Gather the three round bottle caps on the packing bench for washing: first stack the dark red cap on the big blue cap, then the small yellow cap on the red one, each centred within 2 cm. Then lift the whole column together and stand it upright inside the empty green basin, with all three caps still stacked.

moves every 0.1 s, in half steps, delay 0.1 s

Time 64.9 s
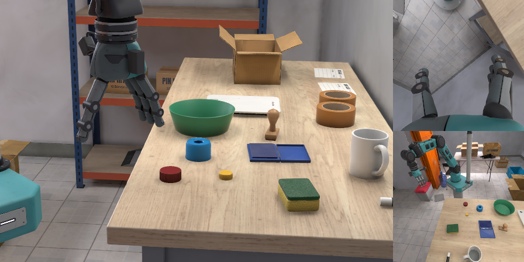C519 R473573478500600500572500569106t500436622i519562623m500562623r481562623

hold
R501504508500498500500t500503500i500496500m500496500r500496500
R503510523500492500500t500507500i500493500m500493500r500493500
R508520549500486500500t500510500i500490500m500490500r500490500
R513532575500478500500t500511499i500490499m500490499r500490499
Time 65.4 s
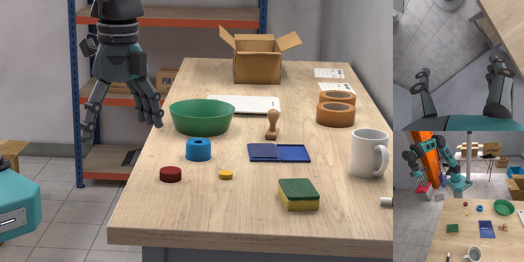C519 R474575483500600500568500573098t500442622i519555624m500555624r481555624

R514540592500474500500t500510499i500489499m500489499r500489499
R513542595500474500500t500508500i500489500m500489500r500489500
R515542594500474500500t500506500i500489500m500489500r500489500
R515542594500474500500t500505500i500494500m500494500r500494500
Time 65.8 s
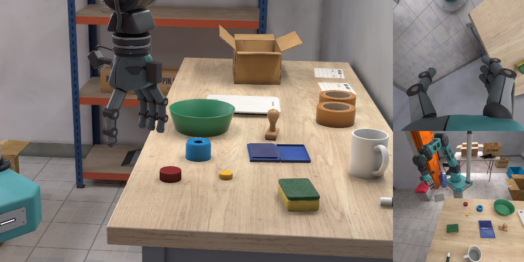C519 R477584502500600499553500585076t500452622i519543623m500543623r481543623

R516542596500472500500t500506500i500496500m500496500r500496500
R515542594502472499500t500507499i500498500m500498500r500498500
R515542594502474499500t500506500i500494500m500494500r500494500
R515544594500474500500t500499500i500499500m500499500r500499500
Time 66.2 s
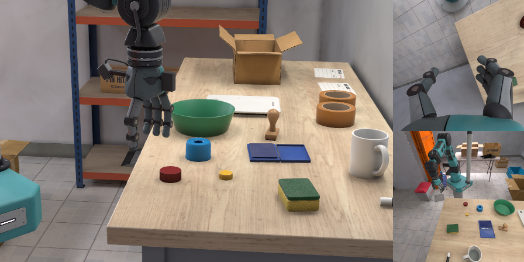C519 R481594525500600500533500594064t500458622i519537623m500537623r481537623

R515544594500474500500t500501500
R515544594501474502500t500503500i500499500m500499500r500499500
R515544594503474501500t500503500i500501500m500501500r500501500
R517544593502472499500
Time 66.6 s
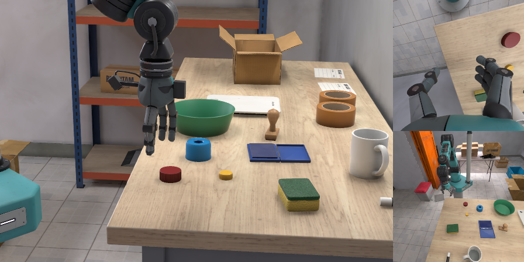C519 R485603544500600500515500599063t500460622i519537623m500537623r481537623

R516546591500472500500
R514546592500474500500
R514548592500474500500
R513548590502474499500
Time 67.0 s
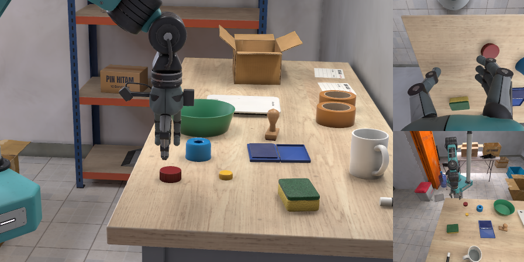C519 R488613564500600499495501600063t500460622i519538623m500538623r481538623

R514546581502474499500
R512540567500474500500
R508532549500478500500
R504524529500486500500
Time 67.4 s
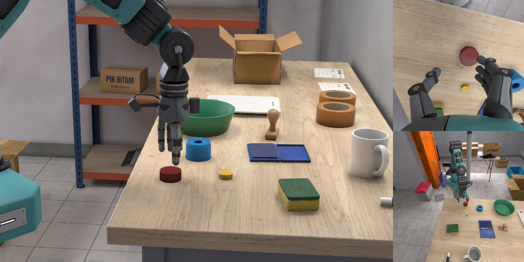C519 R490621576500600500478500598063t500460622i519538623m500538623r481538623

R501514513502492499500
R502506504
hold
hold
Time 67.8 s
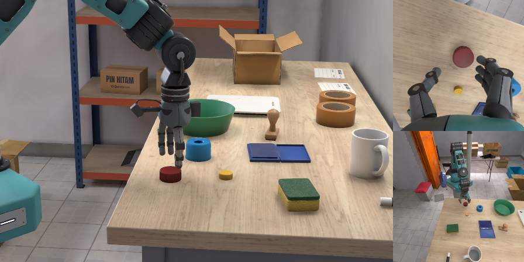C519 R491622578500600500476500597063t500460622i519538623m500538623r481538623

R498500501
R493508505500494500500t500501500i500499500m500499500r500499500
R489516509500486500500t500505500i500497500m500497500r500497500
R490528511500478500500t500501500i500499500m500499500r500499500
R491536508500470500500
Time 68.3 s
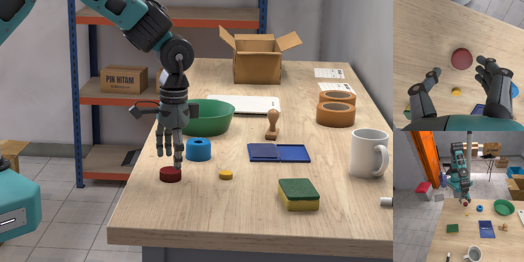C519 R489624579500600500470500595060t500462622i519536623m500536623r481536623

R493536505500466500500i500501500m500501500r500501500
R497530503500466500500
R501520502500474500500
R500512500500484500500
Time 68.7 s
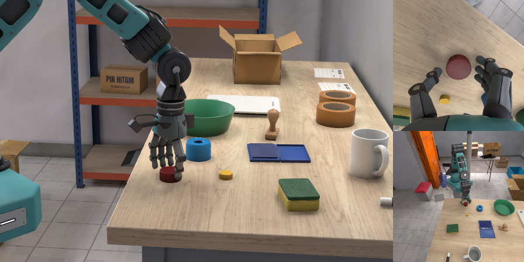C519 R488631580500600500448500586061t500461622i519537623m500537623r481537623

hold
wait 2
Rt500503500i500496500m500496500r500496500
Rt500506500i500493500m500493500r500493500
Rt500510500i500490500m500490500r500490500
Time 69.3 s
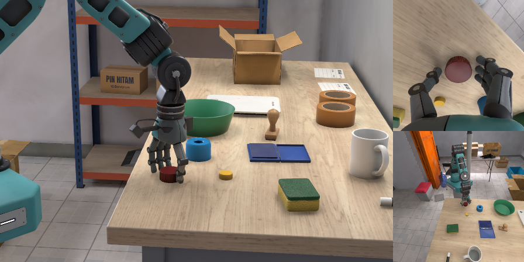C519 R488632580500600500444500583056t500463622i519534623m500534623r481534623

Rt500511500i500489500m500489500r500489500
Rt500502499i500499500m500499500r500499500
Rt500507498i500496499m500496499r500496499
Rt500510498i500496499m500494499r500496499
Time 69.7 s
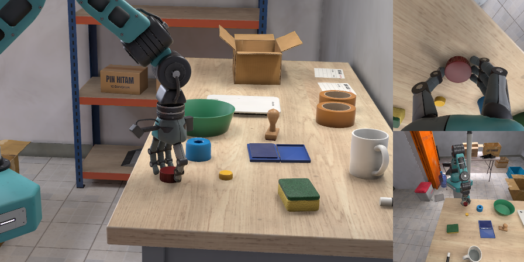C519 R488632580500600500444500583045t500469622i519527623m500529623r481527623

Rt500512498i500494499m500492499r500494499
R501494502t500512497i500494499m500490498r500494499
R503482507t500511498i500495500m500487498r500494500
R511468526t500511497r500494499
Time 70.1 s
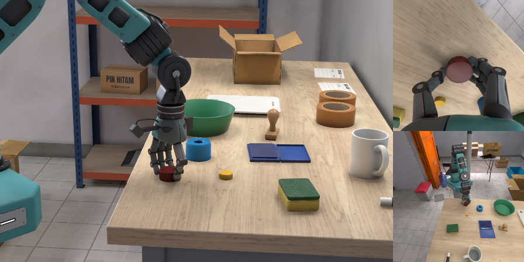C519 R488631580500600500444500583041t500473621i519522622m500529623r481523622

R522458549
R531456570
R535460579
R535468581
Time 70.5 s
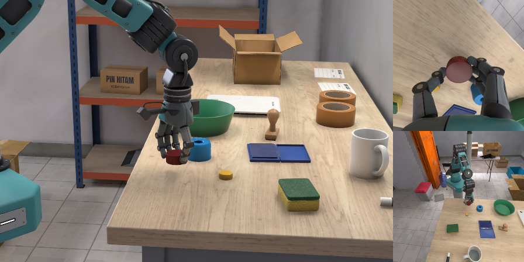C519 R494622593500600500444500583041t500473621i519522623m500528623r481522623

R536474582
R534484577
R529492566
R522498549
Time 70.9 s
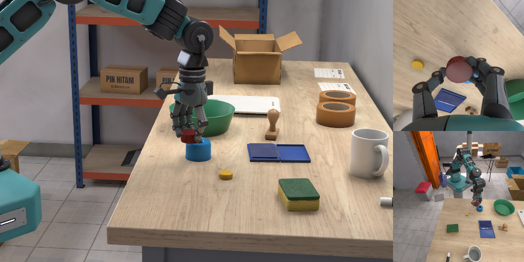C519 R501618609500600500444500583041t500473621i519522623m500528623r481522622

R513504529
R506506515
hold
R501502502
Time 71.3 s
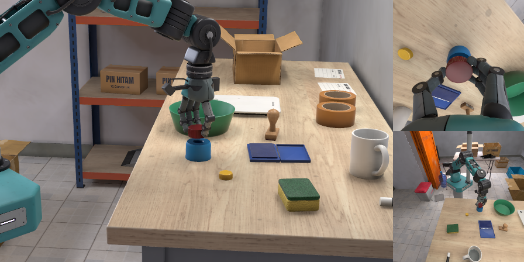C519 R503619613500600500444500583041t500473621i519522623m500528623r481522622

hold
hold
R502506499
R503512501
R503516501
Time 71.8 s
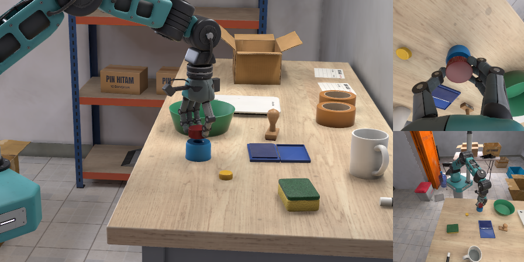C519 R504620613500600500444500583041t500473621i519522623m500528623r481522622

R500516500
R500512500
R500508500
hold
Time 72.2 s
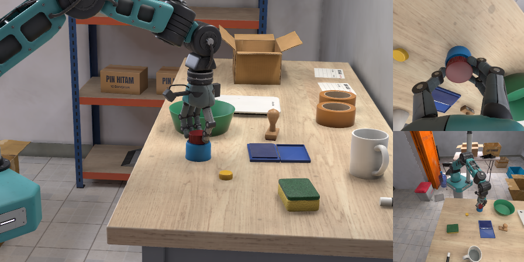C519 R504622614500600500444500583041t500473621i519522623m500528623r481522622

hold
hold
Rt500506499i500498499m500494499r500498500
Rt500499500i500499500m500499500r500499500
Ri500501500m500501500r500501500
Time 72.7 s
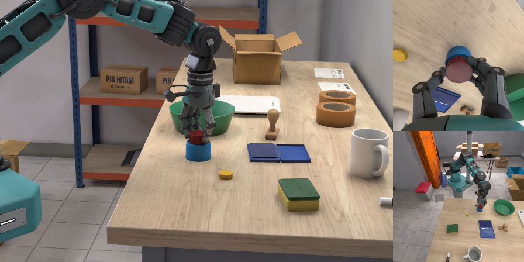C519 R504622614500600500444500583042t500472621i519521623m500528623r481522623

hold
Rt500500499i500502500m500501500r500502500
Rt500499500i500502500m500502500r500502500
Rt500495500i500507500m500505500r500506500
Rt500490500i500512500m500508500r500511500
Rt500492501i500512501r500511501
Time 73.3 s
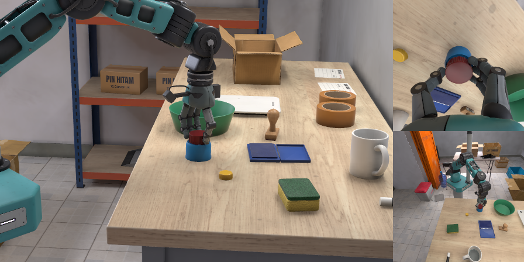C519 R504623614500600500444500583051t500467621i519528623m500533623r481528623

Rt500495500i500509500m500504499
Rm500501500
Ri500502500r500502500
R500490500
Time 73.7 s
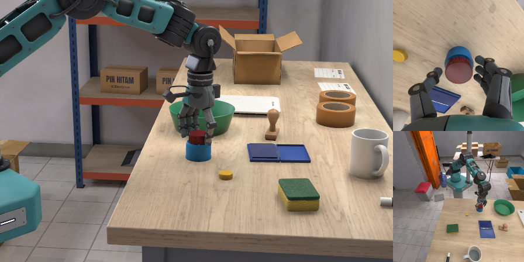C519 R504623614500600500444500583060t500462622i519536623m500537623r481535623

R500476500
R508462483
R522454455
R535462430
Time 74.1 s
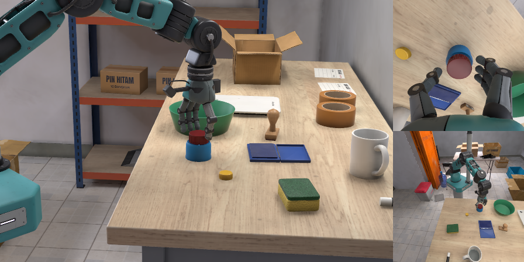C519 R505617611500600500444500583060t500462621i519537623m500537623r481536623

R540486417
R544512411
R544528411
R538538422
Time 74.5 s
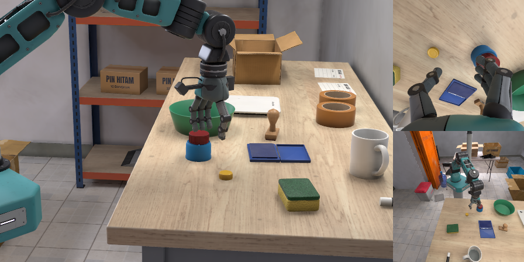C519 R513616594500600500444500583060t500462621i519537623m500537623r481536623

R529544441
R517544464
R508532483
R502520495
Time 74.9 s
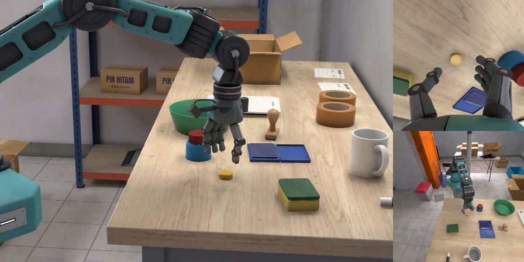C519 R518625582500600500444500583060t500462621i519537623m500537623r481536623

hold
R500502500
hold
hold
R501510502t500504500i500497500m500497500r500497500
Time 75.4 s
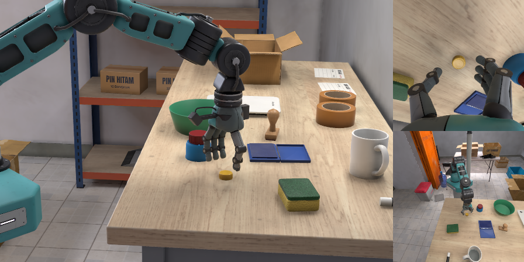C519 R518626582500600500444500583060t500462621i519537623m500537623r481536623

R501520502t500505500i500495500m500495500r500495500
R500528500t500505500
R500528500t500505500i500495500m500495500r500495500
R500522500t500502500i500499500m500499500r500499500
